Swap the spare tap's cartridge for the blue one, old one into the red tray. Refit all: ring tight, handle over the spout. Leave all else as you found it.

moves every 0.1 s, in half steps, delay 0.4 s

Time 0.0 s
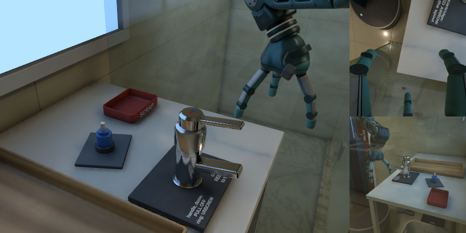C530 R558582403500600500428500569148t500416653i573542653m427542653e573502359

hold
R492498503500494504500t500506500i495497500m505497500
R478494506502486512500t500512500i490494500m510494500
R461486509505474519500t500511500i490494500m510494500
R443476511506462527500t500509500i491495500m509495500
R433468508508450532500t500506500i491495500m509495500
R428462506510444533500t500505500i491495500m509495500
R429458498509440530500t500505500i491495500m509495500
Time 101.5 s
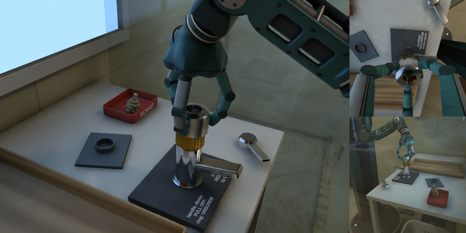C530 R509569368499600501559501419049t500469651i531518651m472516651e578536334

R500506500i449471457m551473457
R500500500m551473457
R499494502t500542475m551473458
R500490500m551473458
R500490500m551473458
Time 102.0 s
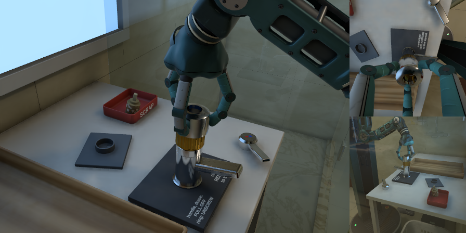C530 R509569368499600501559502419049t500469651i531518651m472516651e579536334

Rm551473457
R500498500i449471457m551473457
Ri449471457m551474457
Ri449471457m551474457
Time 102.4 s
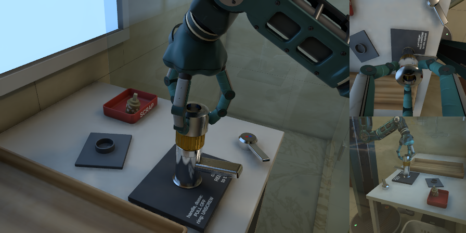C530 R509568368500600500559500419049t500469651i531518651m472516652e578536334

Ri449471457m551474457
Ri449471457m551474457
R501506498i449471457m551474457
R499514497i449471457m551474457
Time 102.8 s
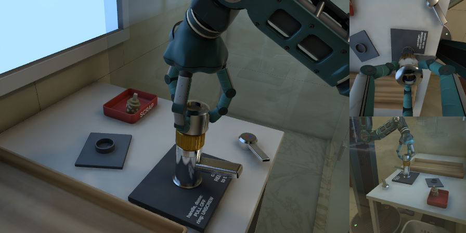C530 R509568368500600500559500419049t500469651i531518651m472516652e577536334

R501518498i449471457m551474457
R500516500i449472457m551474457
Ri449472458m551474458
Ri449472459m551474458
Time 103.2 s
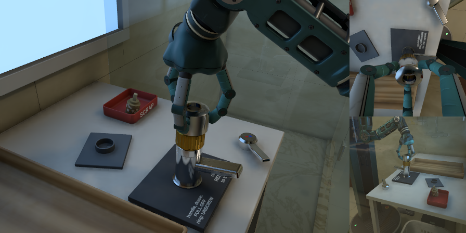C530 R509569367500600500559500419049t500469651i531518651m472516652e577536334

Ri449472459m551474458
R500514500i449472459m551474458
Rt500541476i449472459m551474458
R500508500i449472459m551474458
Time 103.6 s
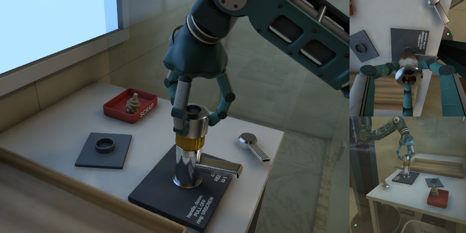C530 R509569367499600501559502419049t500469651i531518651m472516652e578536334

R500500500i449472459m551474458
R500494500i449472457m551474457
R500490500i449472457m551474457
Ri449472457m551474457
Ri449472458m551474458
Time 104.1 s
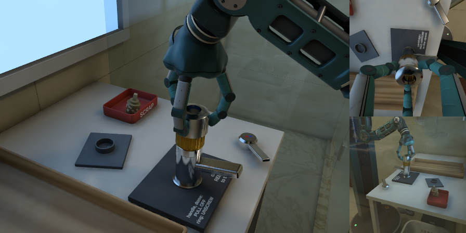C530 R509569367499600501559501419049t500469651i531518651m472516652e578536334

R500498500i449472458m551474458
Ri449472457m551474457
Ri449472457m551474458
Ri449472457m551474457
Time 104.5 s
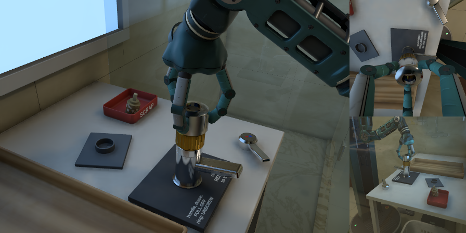C530 R509568367500600500559500419049t500469651i531518651m472516652e577536334

Ri449472458m551474458
R494500489i449472458m551474458
R487500479i449472457m551474457
R486500477i449472457m551474457
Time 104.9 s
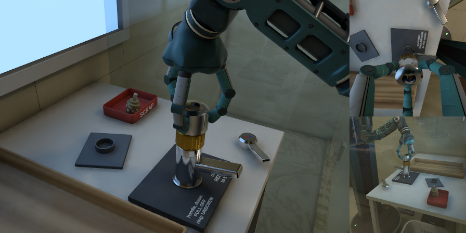C530 R509568367500600500559500419049t500469651i531518651m472516652e577536334

R489502480498500499500i449472457m551474457
R494504489i449472457m551474457
R497508497i449472458m551475458
R497514497i449472458m551475457
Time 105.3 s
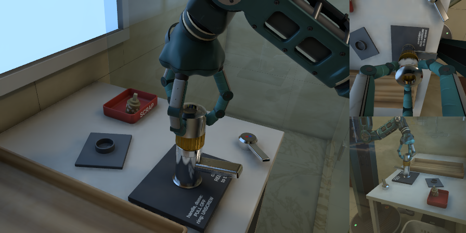C530 R507568365500600500559500419049t500469651i531518651m472516652e577536334

R499520497i449472457m551475457
Ri449472458m551475457
Rt500543474i450471461
hold
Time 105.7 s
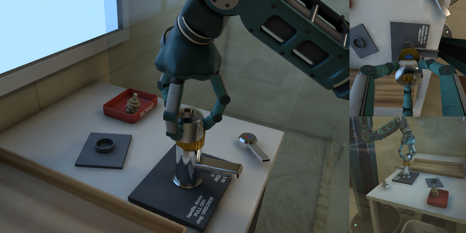C530 R506569363500600500559500419049t500469651i531518651m472516652e576536335

R499516497
hold
R499510497
R499502497
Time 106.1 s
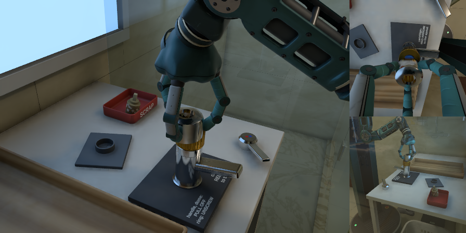C530 R506569363500600501559501419049t500469651i531518651m472516652e576536335

R499496497
R499492497
R499492497
hold
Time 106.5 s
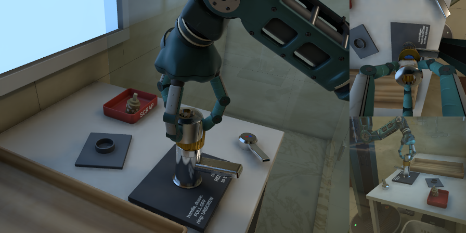C530 R506569363500600501559501419049t500469651i531518651m472516652e576536335

hold
hold
R500506496
R500514496
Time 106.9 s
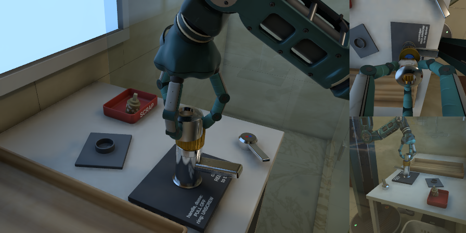C530 R506568363500600500559500419049t500469651i531518651m472516652e576536335

R500516496
R500516496
R500518496
hold
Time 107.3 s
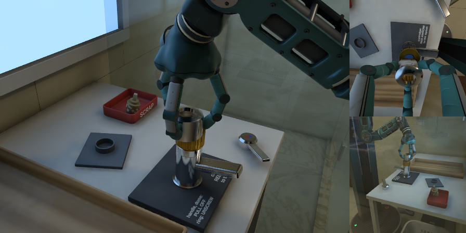C530 R506569363500600500559500419049t500469651i531518651m472516652e576536335

hold
R500508496
R500502496
R500496496
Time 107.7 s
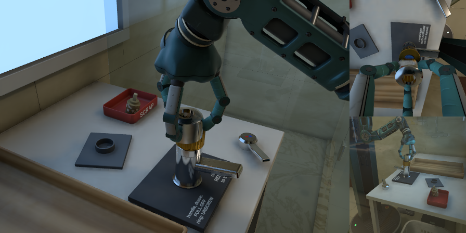C530 R506569363500600501559501419049t500469651i531518651m472516651e576536335

R500492496
R500492496
hold
hold
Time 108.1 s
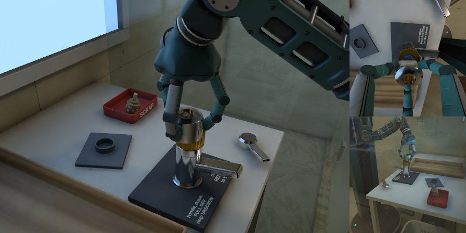C530 R506569363500600500559500419049t500469651i531518651m472516651e576536335

hold
R493498486
R488500477
R486500472
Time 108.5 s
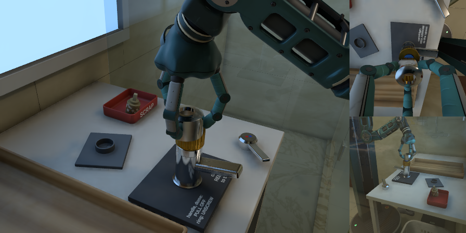C530 R506568363500600500559500419049t500469651i531518651m472516652e576536335

R485502470
R485506470
R487510470497498501500
R490516472
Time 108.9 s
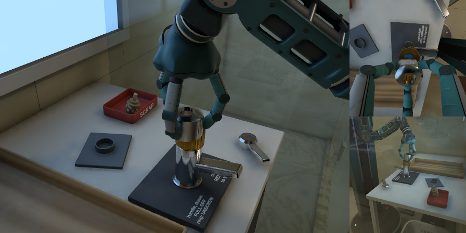C530 R506568362501600501559500419049t500468651i531518651m473516651e575536335

R491522475
R491518475
hold
R493516475m547473459
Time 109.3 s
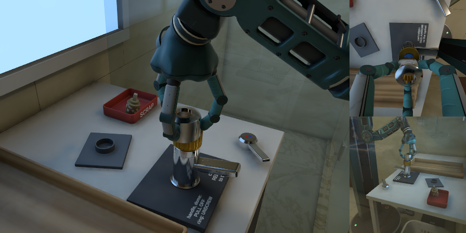C530 R505568361501600502559501419049t500468651i531518651m473516651e574536335

hold
hold
hold
hold
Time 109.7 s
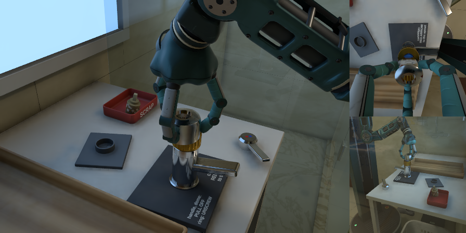C530 R505569361500600502559502420049t500468651i531518651m474515651e575536335

R492508477
R494500478
R494496478
R494492478
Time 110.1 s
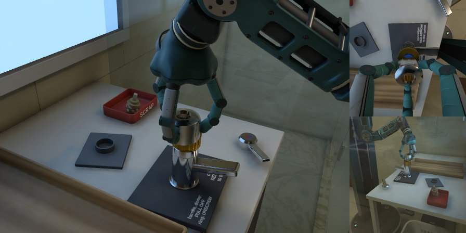C530 R505569361500600502560502420049t500468651i531518651m474515651e575536335

R494490478
Ri449471459
hold
hold
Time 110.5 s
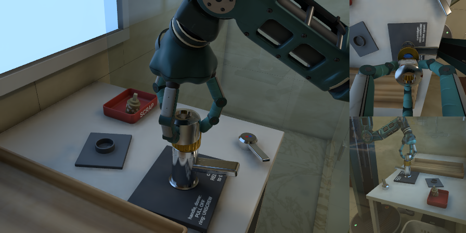C530 R505569361501600501560500420049t500468651i531518651m474515651e575536335

hold
hold
hold
hold
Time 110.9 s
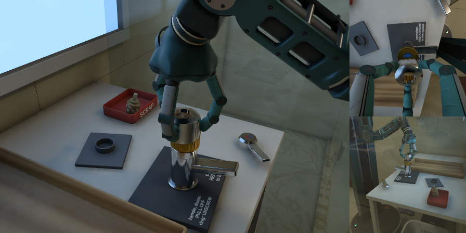C530 R505568360501600501559500419049t500468651i531518651m473515651e574536335

hold
hold
hold
hold
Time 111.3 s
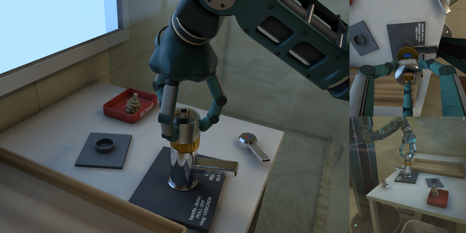C530 R505568360501600501559500419049t500468651i531518651m473515651e574536335

hold
R501500498
R504500511
R510500522497500501500
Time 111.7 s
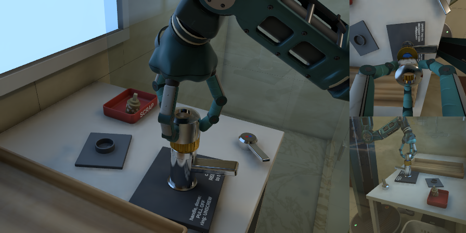C530 R505568360501600501559500419049t500468651i531518651m473515651e574536335

R513500532
R515500537
R515500537499500502500
R513500532
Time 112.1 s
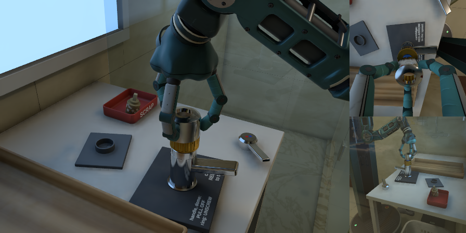C530 R505568361500600500560500420049t500468651i531518651m473516651e575536335

R508502523
R504504511
R501508503
R501516503
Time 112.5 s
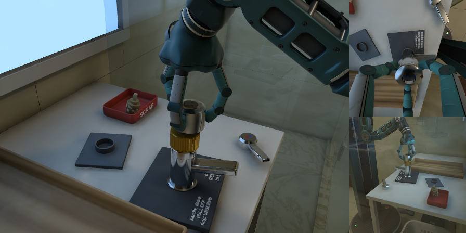C530 R508568369499600499559499420049t500468651i531518651m473516651e576536334

R501518503
R503516503
hold
R501514503
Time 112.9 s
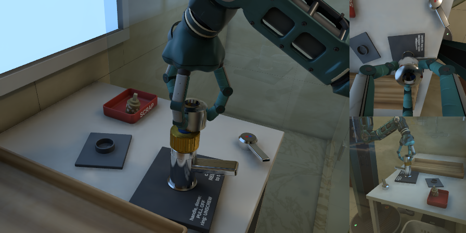C530 R509569371499600499559500420049t500468651i531518651m473516651e576536334

hold
hold
R503506503
R501500503
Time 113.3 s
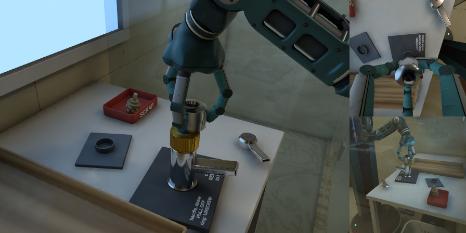C530 R509569371498600499560500420049t500468651i531518651m473516650e576536334

R501494503
R501490503
R501490503
hold
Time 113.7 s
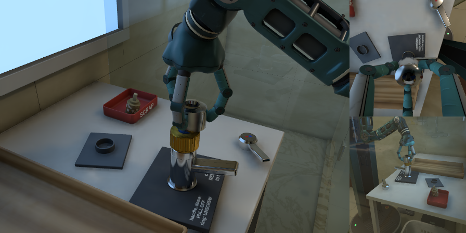C530 R509569371499600498560499420049t500468651i531518651m473516650e576536334

hold
hold
R505500513
R511500526
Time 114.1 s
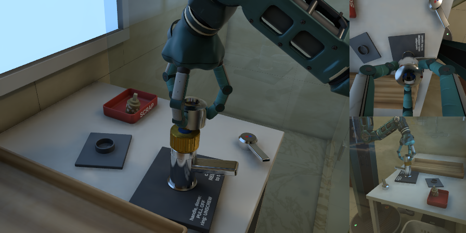C530 R509568371499600499559499420049t500468651i531518651m473516651e576536334

R515498537
R519498547
R520500554503502497500
R523504562
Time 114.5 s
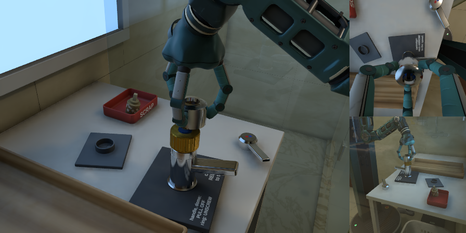C530 R509568371499600498560499420049t500469651i531518651m472516651e576536334

R525508563
R525508559
R524510551
R522514546509500495500m549472463
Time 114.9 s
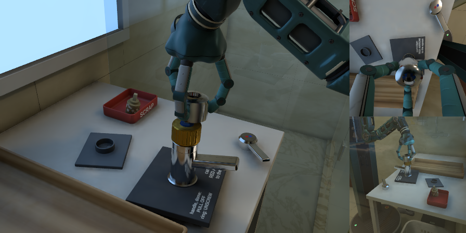C530 R510567375498600497560499420050t500469651i530518651m471517650e574536335

R518522538
R514530532
R512536527
R512540527
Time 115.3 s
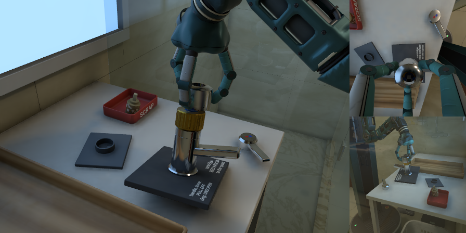C530 R512565382497600496559499420050t500469651i531518651m471516648e572536336

R499504513498500499500
hold
hold
hold
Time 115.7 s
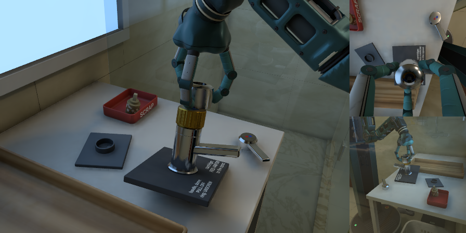C530 R512566383496600496560499420050t500470651i531518651m470518647e572536336

hold
hold
R502504520
R505502519
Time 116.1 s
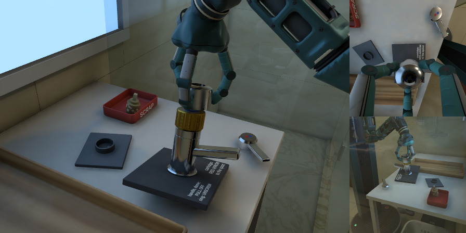C530 R512566382496600492560496420050t500471651i531518651m470517649e571536337

R505502519
R504502517
hold
R504502517
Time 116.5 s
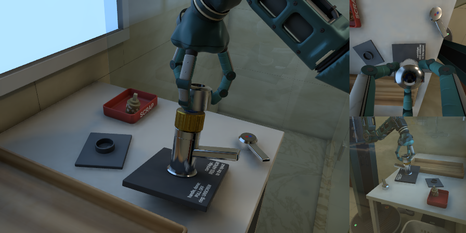C530 R511566381497600493560496420050t500471651i531518651m470517649e571536336

R504500517
R504500515
Rm551471461
hold
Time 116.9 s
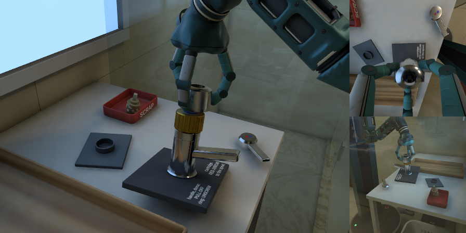C530 R511566380497600493560497420050t500471651i531518651m470517649e572536336

hold
R503500514
R502502510507500499500
R501502507
R501502507507502499500
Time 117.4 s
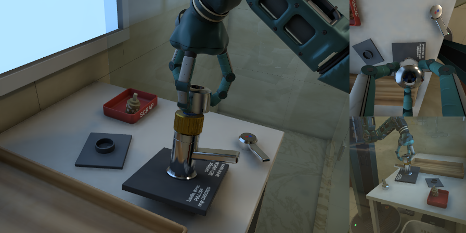C530 R511566380497600494560497420050t500471651i531518651m470517650e572536336

R501502507
R501500507505500498500
R501500509506500496500
R501500509
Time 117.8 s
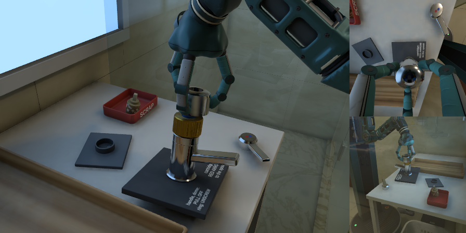C530 R510566378497600495560498420050t500471651i531518651m470517650e573536335

R501500509505502498500
R502500510
R502500512504500500500m551470458
R502500512504500500500
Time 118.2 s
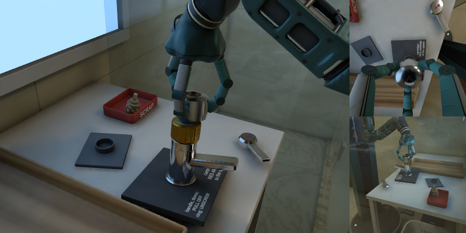C530 R509567375498600497559499420050t500471651i531518651m470517650e574536335

R502500512
R502500512503502499500
R502500512
R502498512503500499500
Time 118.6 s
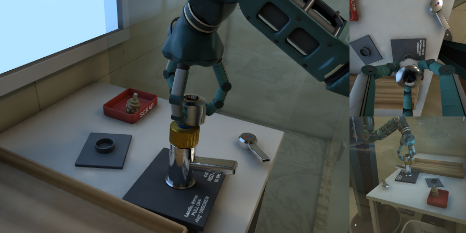C530 R508568373499600499559499419050t500471651i531518651m470517651e574536335

R502498512504500500500
R502498512
R502496510
R501496509
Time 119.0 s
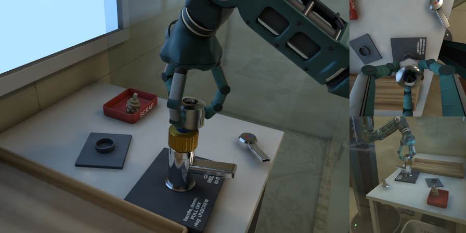C530 R508568372500600500559500419050t500471651i531518651m470517651e575536335

R499496506
R498496504
hold
R498496504
